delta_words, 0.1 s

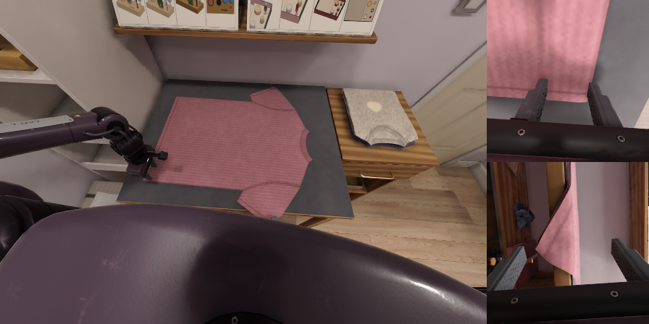R 107 662 94, -24 7 97, -2 -100 7, 102. L -373 629 291, -13 99 1, -10 0 -99, 47. Base. Head 11 62. Camera 661, 0 88 47, 100 0 0

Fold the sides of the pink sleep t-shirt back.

R left 3 down 2 away 14 tipaway 0 close 3 L down 6 away 2 tipaway 0 open 1
